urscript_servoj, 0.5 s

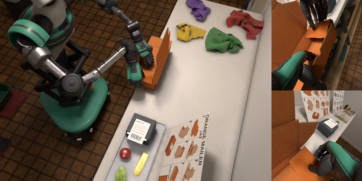R joints 77 24 -72 91 38 -107 132, 579 -82 880, 22 23 -95, 34 -93 -15, 31, tips 23 17 125, 21 62 124, 4 64 124, -13 60 122, -27 62 109. L joints 41 34 -40 109 39 -76 10, 517 97 819, 0 7 -100, -82 57 4, 96, tips 15 9 123, 21 -106 124, 4 -107 125, -12 -107 122, -28 -104 102. Torso joints 214. Base. Camera 819 -864 2073, -18 51 -84, 94 34 0
servoj([1.3467, 0.4119, -1.2498, 1.5943, 0.6640, -1.8646, 2.3014]) # right
rq_move(172) # right
set_thumb([0.023, 0.017, 0.125]) # right
set_index([0.021, 0.062, 0.124]) # right
set_middle([0.004, 0.064, 0.124]) # right
set_ring([-0.013, 0.060, 0.122]) # right
set_little([-0.027, 0.062, 0.109]) # right
servoj([0.7207, 0.5872, -0.6897, 1.9005, 0.6783, -1.3315, 0.1685]) # left
rq_move(0) # left
set_thumb([0.015, 0.009, 0.123]) # left
set_index([0.021, -0.106, 0.124]) # left
set_middle([0.004, -0.107, 0.125]) # left
set_ring([-0.012, -0.107, 0.122]) # left
set_little([-0.028, -0.104, 0.102]) # left
set_torso([0.214])
set_base([0.000, 0.000, 0.0000])

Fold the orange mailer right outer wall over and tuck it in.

servoj([1.3414, 0.3975, -1.2674, 1.5650, 0.6493, -1.8596, 2.3029]) # right
rq_move(215) # right
set_thumb([0.017, 0.031, 0.123]) # right
set_index([0.021, 0.061, 0.124]) # right
set_middle([0.004, 0.063, 0.124]) # right
set_ring([-0.013, 0.061, 0.122]) # right
set_little([-0.027, 0.063, 0.109]) # right
servoj([0.7364, 0.5660, -0.7109, 1.8464, 0.6910, -1.3616, 0.1567]) # left
rq_move(18) # left
set_thumb([0.015, 0.012, 0.123]) # left
set_middle([0.005, -0.092, 0.129]) # left
set_little([-0.028, -0.104, 0.103]) # left
set_torso([0.212])
set_base([0.000, 0.000, 0.0001])
